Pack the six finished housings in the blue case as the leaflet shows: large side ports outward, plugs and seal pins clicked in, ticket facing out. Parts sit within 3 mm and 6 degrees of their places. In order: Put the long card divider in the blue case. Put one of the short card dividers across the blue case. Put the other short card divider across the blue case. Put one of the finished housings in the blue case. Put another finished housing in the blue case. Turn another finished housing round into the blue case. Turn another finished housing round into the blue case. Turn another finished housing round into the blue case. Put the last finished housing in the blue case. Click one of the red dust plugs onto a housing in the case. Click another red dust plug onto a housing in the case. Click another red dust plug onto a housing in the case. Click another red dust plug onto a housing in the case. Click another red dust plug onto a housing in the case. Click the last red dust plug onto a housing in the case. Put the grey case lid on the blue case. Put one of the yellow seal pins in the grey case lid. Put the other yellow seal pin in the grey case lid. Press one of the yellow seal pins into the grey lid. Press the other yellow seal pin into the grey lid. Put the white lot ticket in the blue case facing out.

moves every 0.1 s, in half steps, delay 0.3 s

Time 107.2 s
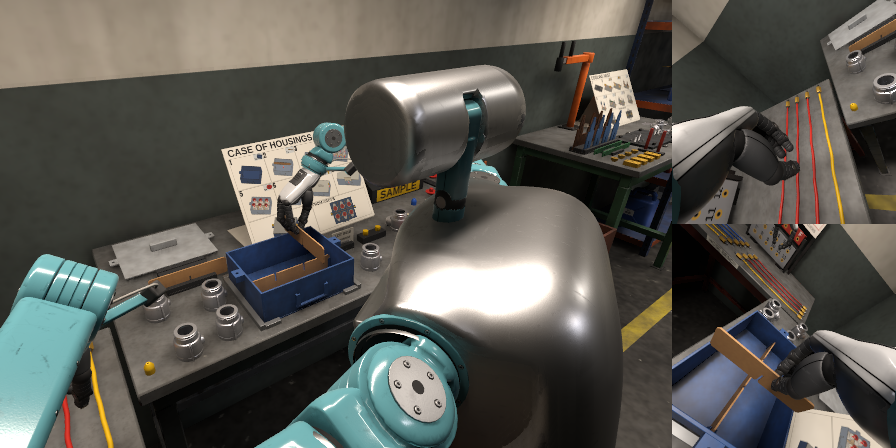C528 R479617468501600500418501443000t515541624i521554626m505554625e566576497 L419607342500600500590500456016t515469624i521438625m504438625e460567260

hold
R498500501
hold
hold
R501500502
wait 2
R500502500497500503500
R503504501493500505500
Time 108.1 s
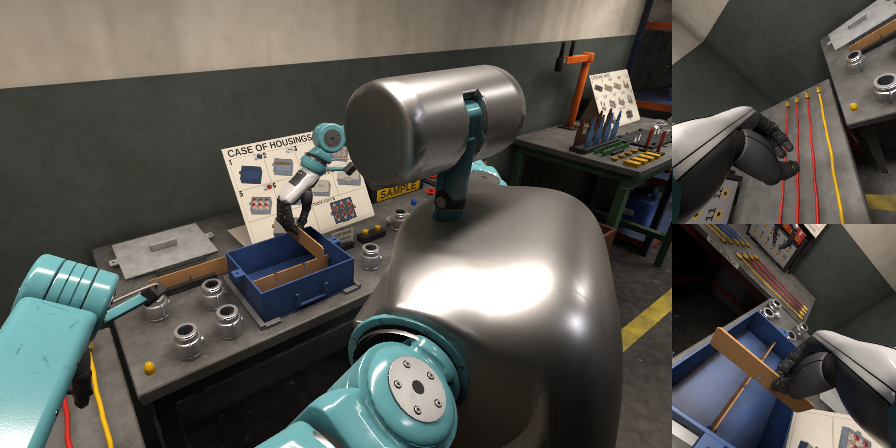C528 R478617468501600500418501443000t515541624i521554626m505554625e566576497 L419607342500600500590500456016t515469624i521438625m504438625e460567260

R503506503493500505500
R501510502495500504500
R500514500
R500516500
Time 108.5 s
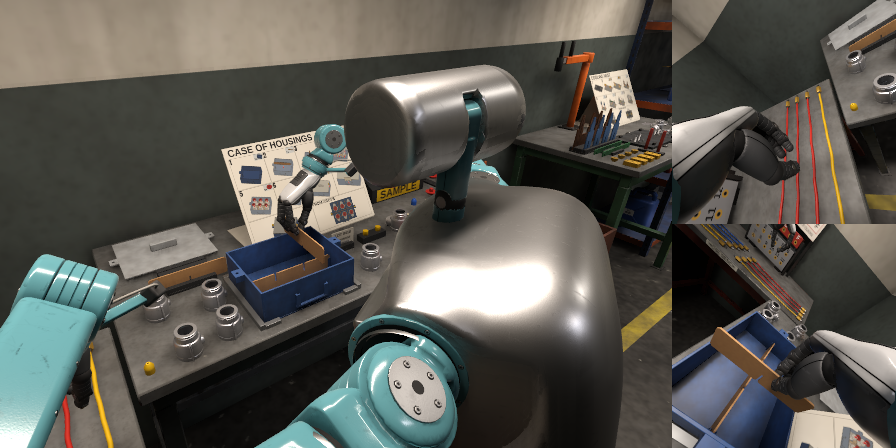C528 R479617468499600497418498443000t515541624i521554626m505554625e567576497 L419607342500600500590500456016t515469624i521438625m504438625e460567260

R500518500
R500520500
hold
R500504500
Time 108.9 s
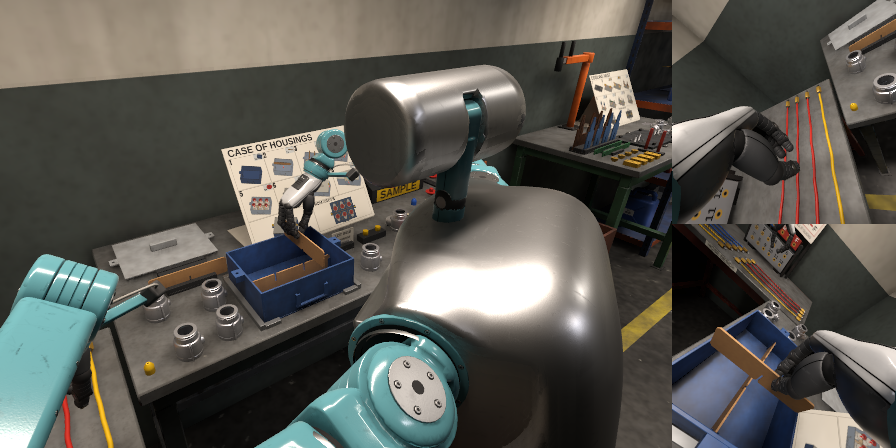C528 R479621468498600496418496443000t515541624i521554626m505554625e568578497 L419607342500600500590500456016t515469624i521438625m504438625e460567260

hold
Ri499489495m500495498
hold
R500506500
R500516500
